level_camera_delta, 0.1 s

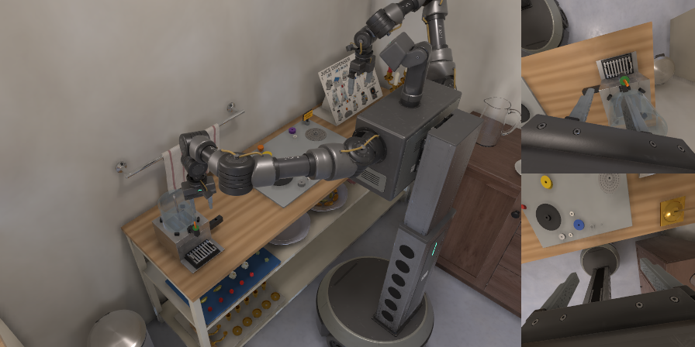R 375 917 1565, 0 100 0, 72 0 70, 110. L -252 1110 1078, 0 100 0, -95 0 -30, 50. Base. Camera 2094, -2 66 75, 100 4 0

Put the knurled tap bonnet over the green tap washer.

R499500500 L538515536500511500500
